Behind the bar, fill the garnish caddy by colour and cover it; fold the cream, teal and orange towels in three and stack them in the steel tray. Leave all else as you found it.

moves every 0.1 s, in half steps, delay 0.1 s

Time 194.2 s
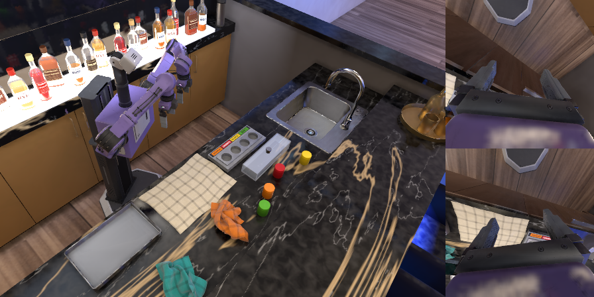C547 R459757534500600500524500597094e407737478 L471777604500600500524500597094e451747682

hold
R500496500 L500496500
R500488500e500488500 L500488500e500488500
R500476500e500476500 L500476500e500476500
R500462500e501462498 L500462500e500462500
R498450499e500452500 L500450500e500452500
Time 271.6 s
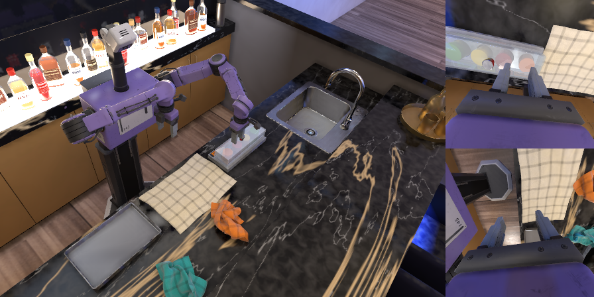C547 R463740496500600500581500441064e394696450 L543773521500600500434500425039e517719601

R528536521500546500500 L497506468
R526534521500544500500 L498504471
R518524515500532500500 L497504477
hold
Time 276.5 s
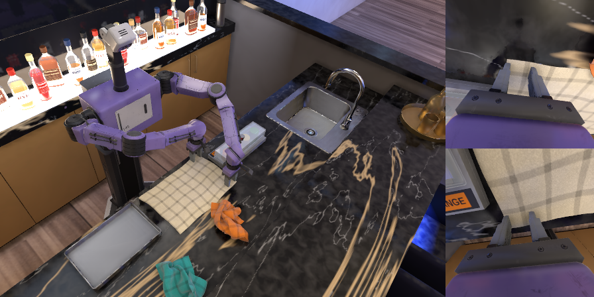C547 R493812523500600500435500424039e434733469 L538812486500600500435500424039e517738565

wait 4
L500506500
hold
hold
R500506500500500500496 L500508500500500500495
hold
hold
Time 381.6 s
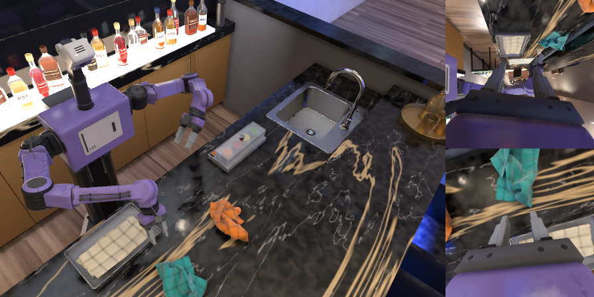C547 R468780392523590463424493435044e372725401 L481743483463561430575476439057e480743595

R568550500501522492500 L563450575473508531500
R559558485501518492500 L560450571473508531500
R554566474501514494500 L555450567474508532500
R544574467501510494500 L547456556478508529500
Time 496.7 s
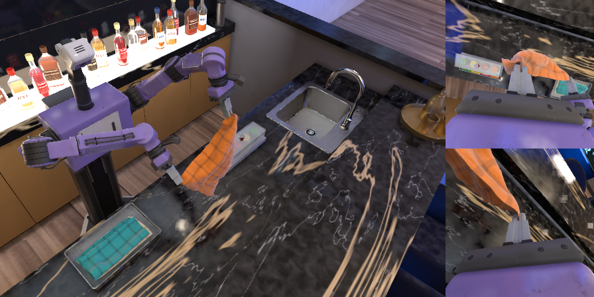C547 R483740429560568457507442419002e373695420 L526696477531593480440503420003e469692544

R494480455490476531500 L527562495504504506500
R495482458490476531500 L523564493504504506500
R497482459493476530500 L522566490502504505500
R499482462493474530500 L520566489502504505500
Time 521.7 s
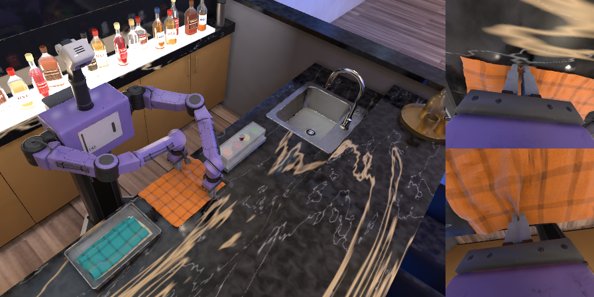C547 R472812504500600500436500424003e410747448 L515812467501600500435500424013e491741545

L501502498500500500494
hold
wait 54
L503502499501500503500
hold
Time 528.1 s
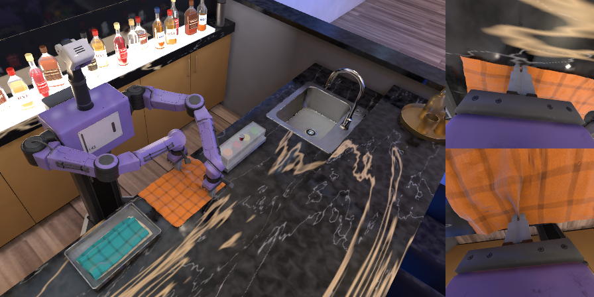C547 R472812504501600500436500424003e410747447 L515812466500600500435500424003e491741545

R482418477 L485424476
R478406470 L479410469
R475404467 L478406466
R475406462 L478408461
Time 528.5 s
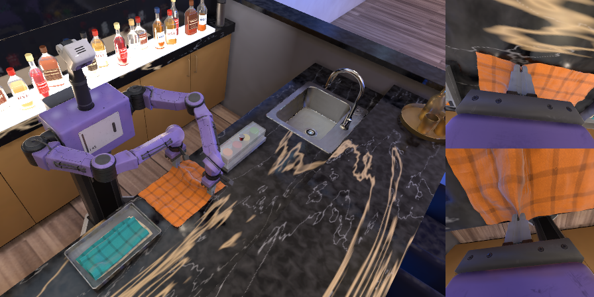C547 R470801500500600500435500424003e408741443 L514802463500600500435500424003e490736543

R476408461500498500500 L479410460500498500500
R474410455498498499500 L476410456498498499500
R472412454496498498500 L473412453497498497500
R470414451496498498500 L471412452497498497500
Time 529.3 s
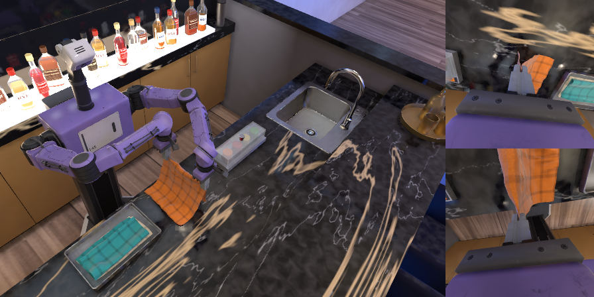C547 R461770486503600498436500423003e399723428 L505772449502600498436500423003e483722531

R457420450496494498500 L469420466496492498500
R456422452496490498500 L469420471496490498500
R454422451496488500500 L470422473496488498500
R453424448496484500500 L470424473496486498500
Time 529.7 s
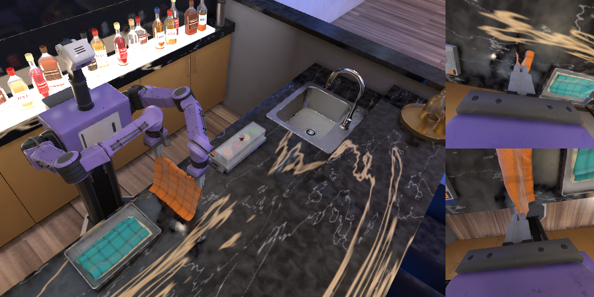C547 R454757477505600497439500421003e391715422 L501758442504600496440499420003e478716525

R451426447497482501500 L470426475498482499500
R449432444497480501500 L470430475498480499500
R446438440497478501500 L467438476498478499500
R442446434496476500500 L465448475496476498500
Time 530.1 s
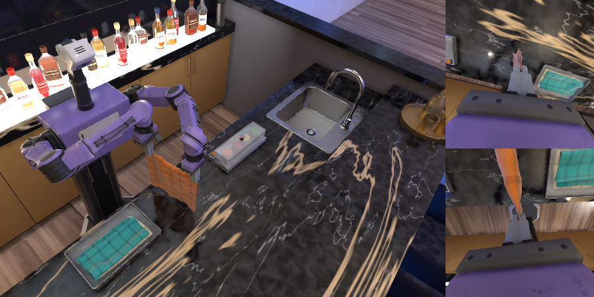C547 R446745468506600495447499415003e382708416 L496746438504600495447499415003e472711519

R439456431496474500500 L462458476496474498500
R436466427496472500500 L461466480496472498500
R438476428496472500500 L460474482496472500500
R456484447497478501500 L470484489497478501500
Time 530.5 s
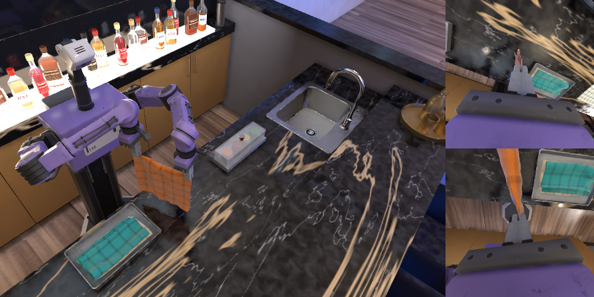C547 R435736455507600494462497408003e365704408 L489737434506600494462497407003e466707515

hold
L496498500500496500500
hold
R503500503
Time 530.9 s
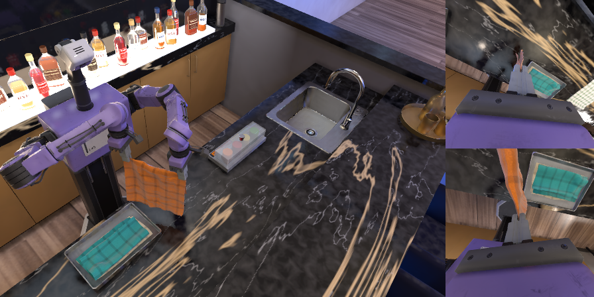C547 R430735450507600494469496405003e361704407 L485736432507600494469496405003e465707514

hold
hold
hold
R498500499 L498498499
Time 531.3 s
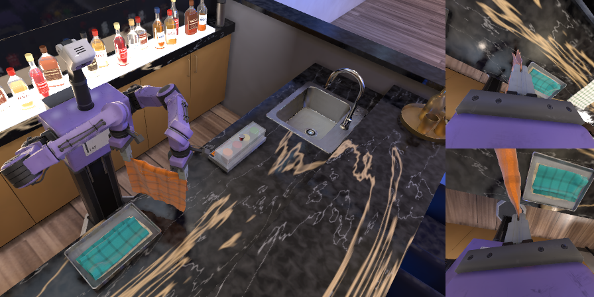C547 R431735450507600494469496405003e362704407 L486736433507600494469496405003e465707514

R498500499 L497498501
hold
hold
L498498499
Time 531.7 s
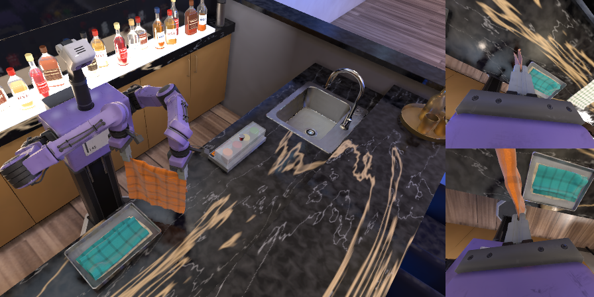C547 R430735450507600494469496405003e361704407 L485736433507600494469496405003e465706514

hold
hold
hold
hold
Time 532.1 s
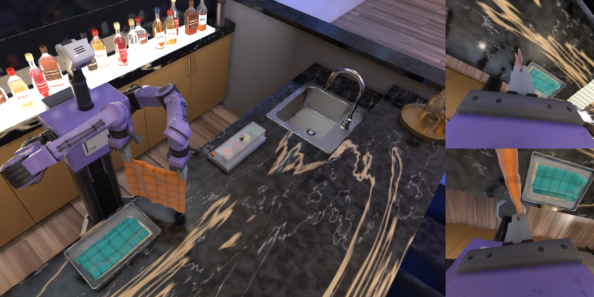C547 R430735450507600494469496405003e361704407 L485736433507600494469496405003e465706514

R478494475498488499500 L484494497498488499500
R457488450496478498500 L467488496496478500500
R438484428496468500500 L452484496496468500500
R430484422496464500500 L443484496496464500500
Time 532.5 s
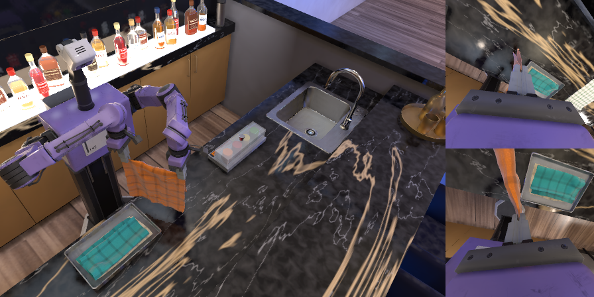C547 R428734447508599493474495404003e357704405 L484735432507600493474495404003e465706514

R430486422495462502500 L440486497496462500500
R434486422493462501500 L441488500495462502500
R436490423493460501500 L442490502493462501500
R438492424493460501500 L439492503495460502500
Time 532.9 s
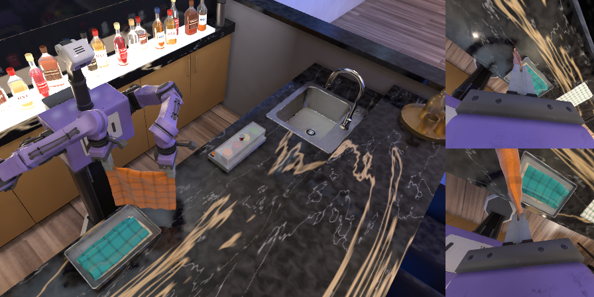C547 R415731432510599492497492400003e338706401 L473732432509599492498492400003e464704516

R438494424495460502500 L434494501495460502500
R437496425494460504500 L428496498495460502500
R439498426494460504500 L424500498495460502500
R443500428492460503500 L423502500495460502500
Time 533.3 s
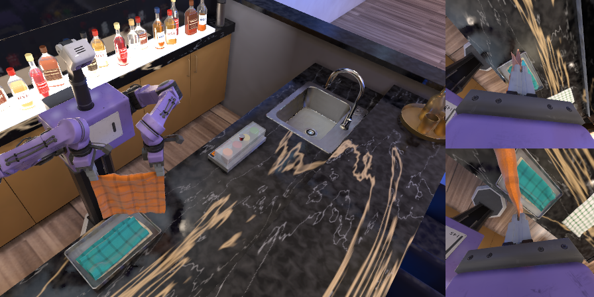C547 R406730421511599491517490402003e328709400 L463731432510599491518489402003e464703517

R446502430492460503500 L420502501494460504500
R448502430492460503500 L418502502494460504500
R449504433492460503500 L415504503494460504500
R451504434494458504500 L412506504494460504500
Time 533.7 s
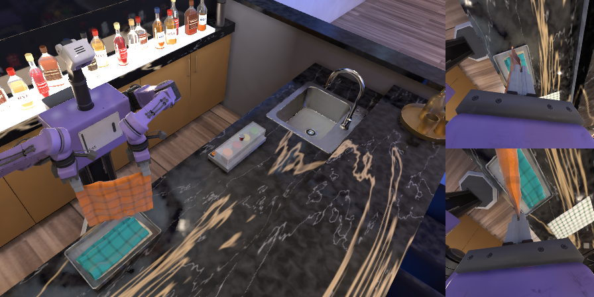C547 R397731409512599490540486409003e317713401 L450732432511599489540486409003e462702515

R455506435494458504500 L410506505494460504500e487508481
R458508437494460504500 L409508507494460504500
R462508443492462503500 L411510508495462502500
R466510449492466503500 L421510506495466502500
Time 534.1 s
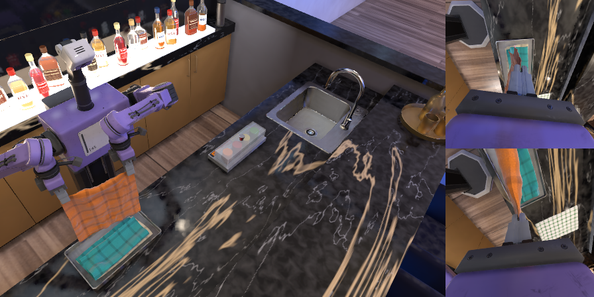C547 R389732398512599490560484422003e309718402 L435733432512599489560484422003e460703512

R472508461495472502500 L434508505497472503500
R480506471497480503500 L452506504497480503500
R490502484 L472504503
hold
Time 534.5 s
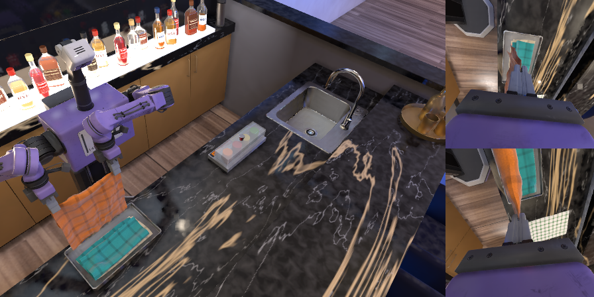C547 R384733390513598489573482434003e305722402 L422734433513598488574482435003e456704509

L499500502500498500500
R502500501
hold
hold
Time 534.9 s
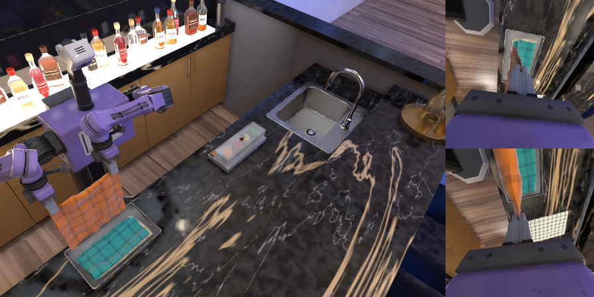C547 R384733389513598488574483435003e305722402 L422734433513598488575482436003e456704509

hold
hold
hold
hold
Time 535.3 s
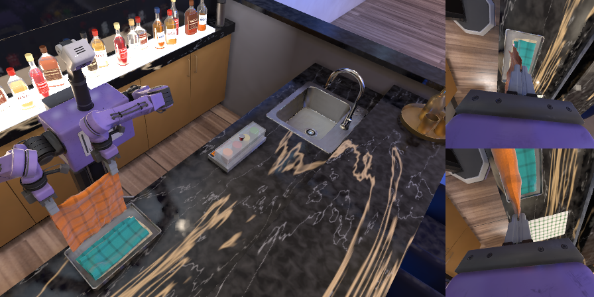C547 R384733389513598488574483435003e305722402 L422734433513598488575482436003e456704509

R502500501 L502500501
R504500502
L504500502
hold
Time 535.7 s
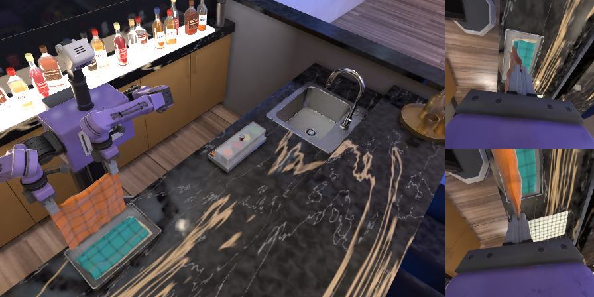C547 R384733389513598488574483435003e305722402 L422734433513598488575482436003e456704509

L501500503
hold
hold
hold
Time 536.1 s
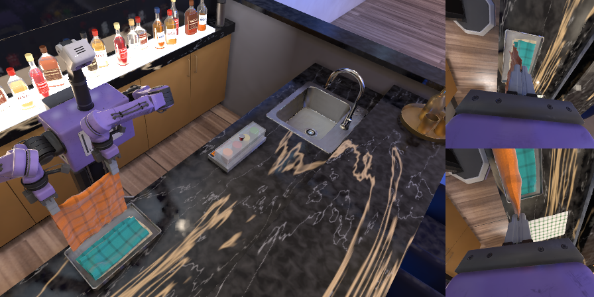C547 R384733389513598488574483435003e305722402 L422734433513598488575482436003e457704509

hold
hold
hold
hold
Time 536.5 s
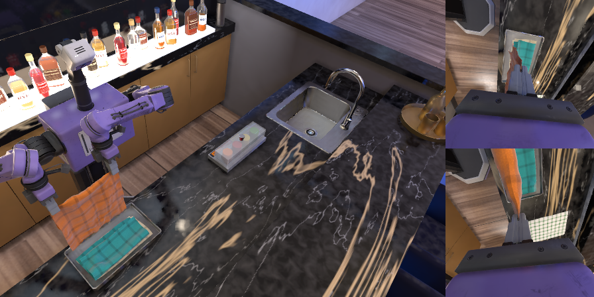C547 R384733389513598488574483435003e305722402 L422734433513598488575482436003e457704509

R500512500499498497500 L503512499
R503526497 L506524496
R510544492499498497500 L513542491499500497500
R520554485497498497500 L521552483497500497500
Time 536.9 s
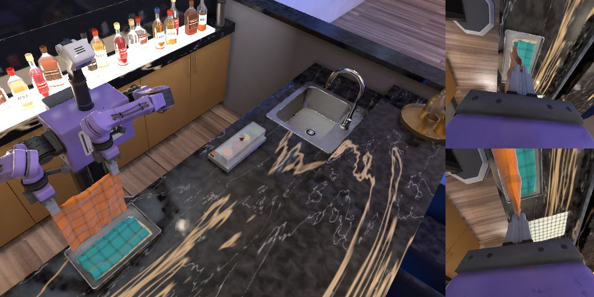C547 R384736389514598488574482436003e304724402 L422737433513598488575482436003e458705509

R530558476496498494500 L531556475495500496500
R537554471494500493500 L538554469495500496500
R540550465494500493500 L542550466496500494500
R542548466494500493500 L543548464494500493500
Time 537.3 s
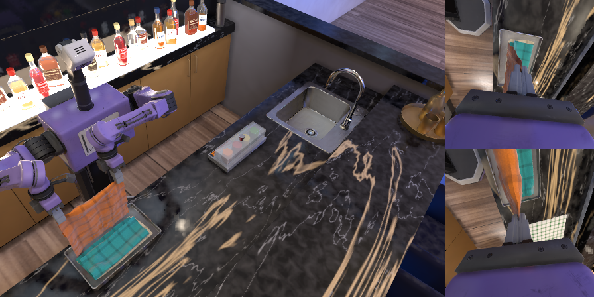C547 R389745385517598486574478436003e305727401 L427746429515598486574479436003e461711507

R541548464 L541548464
R541548464496500494500 L541548464494500495500
R541548464495500496500 L541548464495500496500
R543548464494500495500 L542548466495500496500
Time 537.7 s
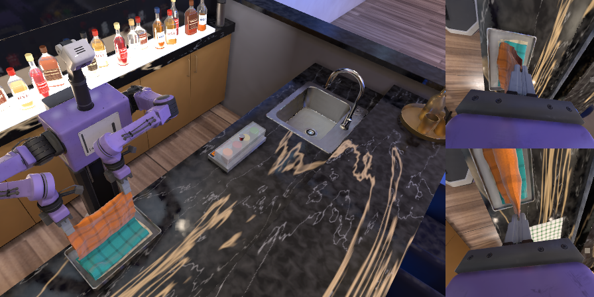C547 R395752380519597484574475437003e307727400 L433753424518597484573476437003e462714506

R542548466494500495500 L542548466496500494500
R542550466496500494500 L542550466495500496500
R540550465496500494500e521512488 L540550465494500495500
R538550465496500494500 L540550465495500496500
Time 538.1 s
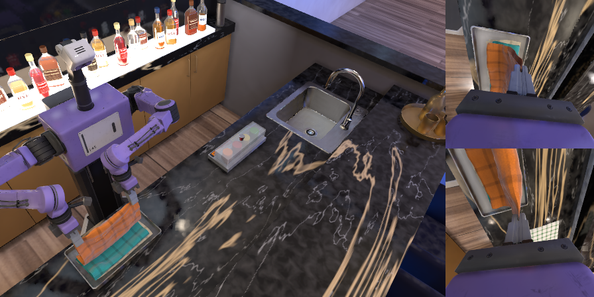C547 R402761374521596481573472438003e310727398 L440761418521596482573472437003e463719504

R540550465495500496500 L540550465495500496500
R539550467495500496500 L540550465496500494500
R536546468495500496500 L536548468
R533542471495500496500 L532542473495500496500
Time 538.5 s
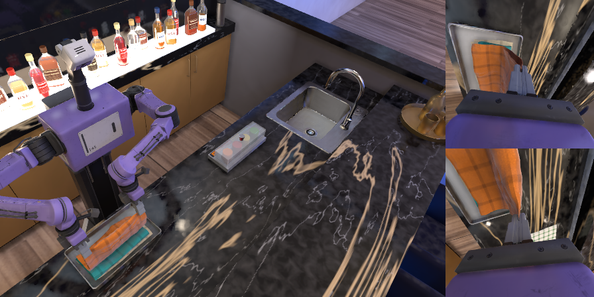C547 R410770367524595480572469438003e316729395 L448771411524595479572469438003e463726501

R526534477495500496500 L525534478
R518526484 L518524484
R510514492 L510514492
hold
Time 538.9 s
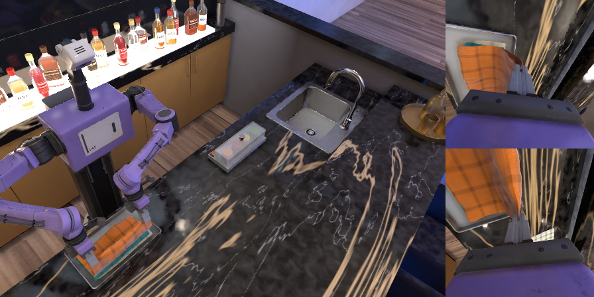C547 R414776363526594478571466439003e318729394 L452777407525594478571467438003e462729500

hold
hold
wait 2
R503504497499500497500 L503504497497500497500
R507508494496500494500 L507510494496500494500
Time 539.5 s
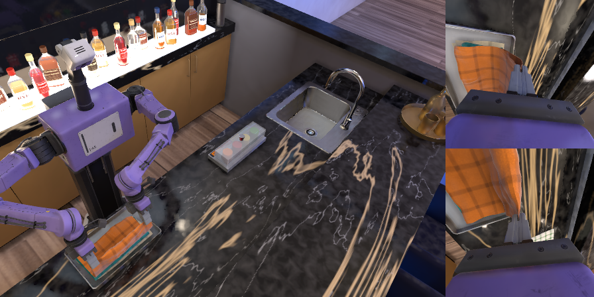C547 R414776363526594477571466439003e318729394 L453777407525594478571466438003e463729500

R510514493494500493500 L510514492494500493500
R510514493493500492500 L510516492494500493500
R503518497494500493500 L503518497494500495500
R496520505496500494500 L496520505494500495500
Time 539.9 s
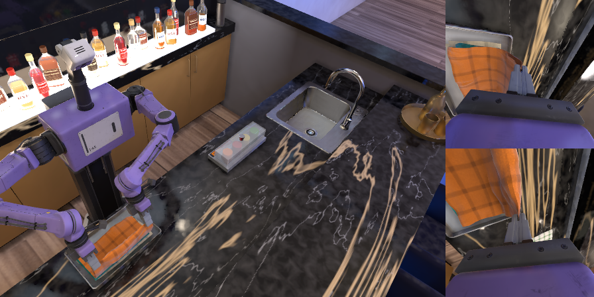C547 R416778362529592475570462440003e318730394 L454779406528593475570462439003e463730500

R487524514495498496500 L485524513495500496500
R480526520495500496500 L478526519496500494500
R473528525495500496500 L474528523
R471530526497500497500 L471528526497500497500
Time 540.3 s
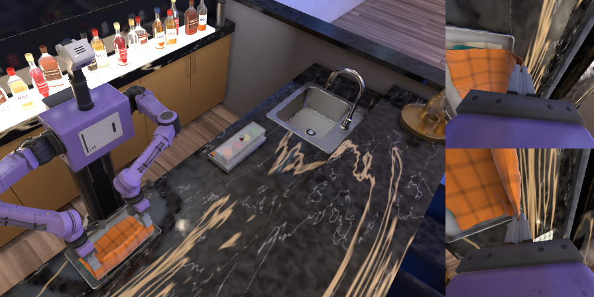C547 R414782363532591473569458441003e314733395 L452783407531591473569459441003e465732501

R471530526497500497500 L471530526497500497500
R471530526495500496500 L471530526495500496500
R471530526496500494500 L472532527496500494500
R471530526494500493500 L472532527496500494500
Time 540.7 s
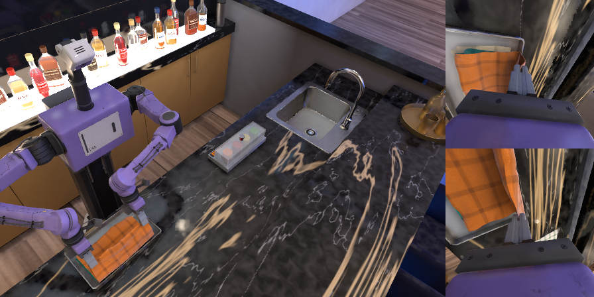C547 R409787368534589471568455442003e308737397 L448788411533590471568456441003e467733503

R471530524494500493500 L471530526494500493500
R471530524494500495500 L471530524494500495500
R473530525494500493500 L471530524494500495500
R473530525494500493500 L473530525494500493500
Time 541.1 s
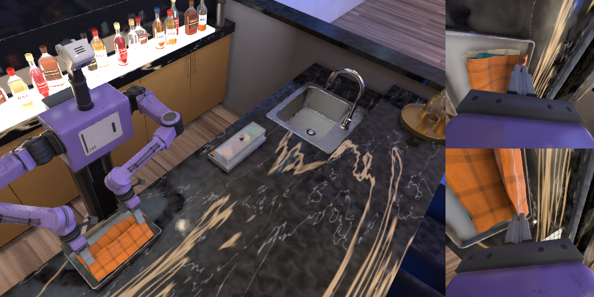C547 R404792372537587468566451443003e301742401 L443793416537587468566451443003e468735503

R472530527494500493500 L471530526494500493500
R471530526494500493500 L471530526494500493500
R471528526494500493500 L471528526494500493500
R471526526494500493500 L471526526494500493500
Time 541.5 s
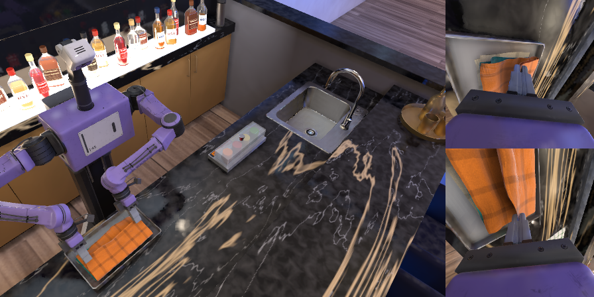C547 R400797376541584465564446445003e294746405 L438798420540585465564447445003e468736503

R471524524494500495500 L473524525496500494500e497510497
R474522523495500496500 L474520523495500496500e496522494
R478516519497500497500 L478516519497500497500e501526498
R484510515 L484512515497500497500e501526498
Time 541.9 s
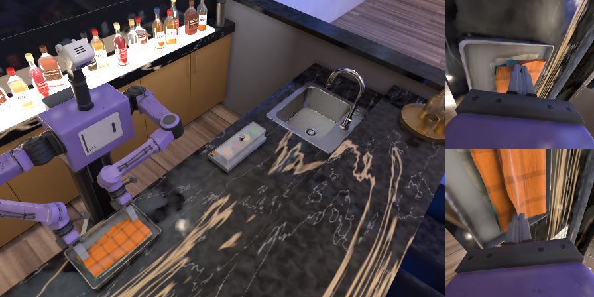C547 R395802380544582462562442447003e288751411 L433802424543582462562443446003e467738503

R491506509499500497500
hold
L499500502
hold
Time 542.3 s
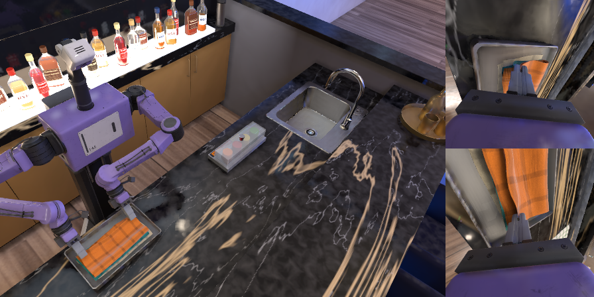C547 R393803382545581462561441447003e285752414 L431804426544581461561441447003e468741502

hold
hold
hold
R500500500
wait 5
L500500500
hold
hold
R496502505502500505500 L496502505503500503500
R490502507507500510515 L490502507507500508515
L492500507
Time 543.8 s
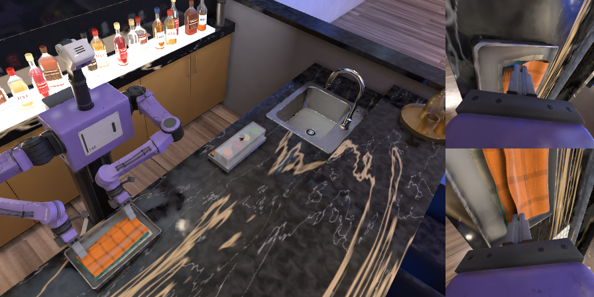C547 R392803382543582463562443447003e286752414 L431804426543582463562443446018e468742502

R497498503 L497498503504500506500
R503494499 L503496499
R505494498 L503496497
L503496497
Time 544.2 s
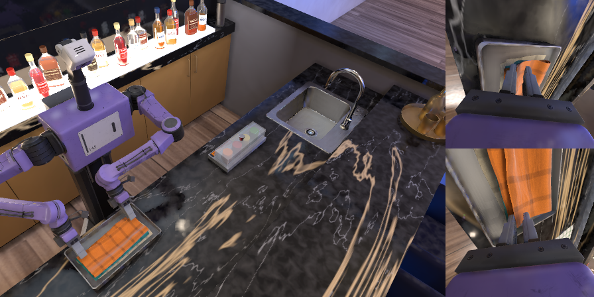C547 R392803382542584464563445446018e286752413 L430804426541584464563446445018e468742503

R503498499 L503498499
hold
hold
hold
R493492506505500504503 L495492506505500504500
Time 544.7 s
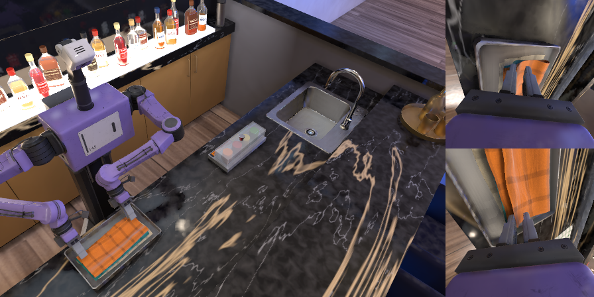C547 R392803382542584464563445446018e286751413 L430803426541584464563446445018e468742503

R488484512509500509504 L489484510509500509504
R484468515513500515500 L484468515513500515500
R484458515514500517503 L484456515514500517507
R488448512514500517500 L488448512514500517500
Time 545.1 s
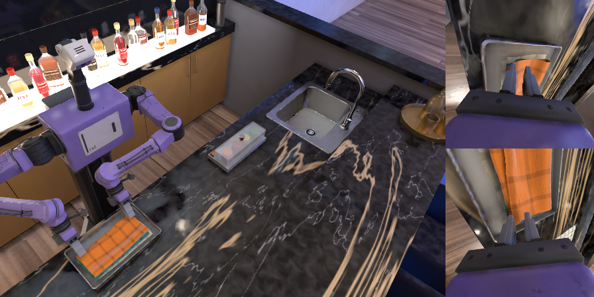C547 R390800384537587468566451443025e286751412 L429800428536588468566452442018e468741503

R491444509514500517504 L490444508515500516511
R496442505515500516500 L493444506513500515500
R497442501513500515505 L497442503513500515505
R501444498511500514500 L503442499511500514500
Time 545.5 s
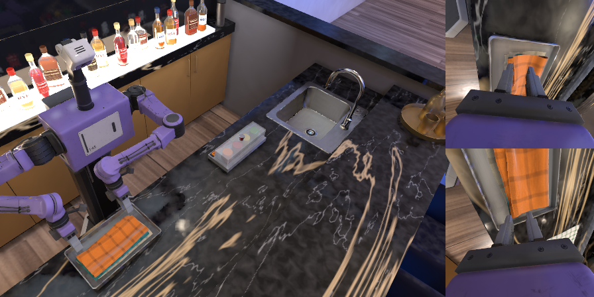C547 R389789385528593477571464439034e291747408 L427790429527593476571464439034e469737504

R503444497511500514505 L505444498511500514505
R508446493511500514500 L509444495512500512500
R509446489512500512507 L512446492510500511506
R513448486510500511500 L514446489510500511500
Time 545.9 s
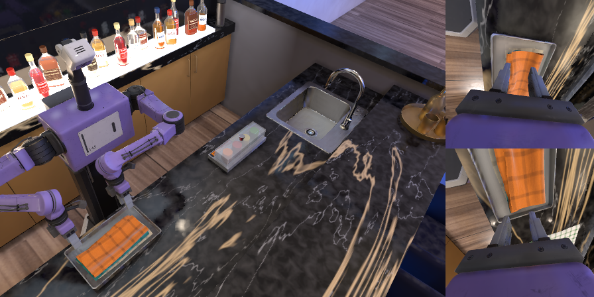C547 R390780384520596483573474437046e297742403 L428780429519597483573474437045e469733504

R516448485508500510506 L517448488508500510507
R518450484508500510500 L520448485508500510500
R520452480507500510506 L523450484507500508506
R520456480507500508500 L525454483507500508500
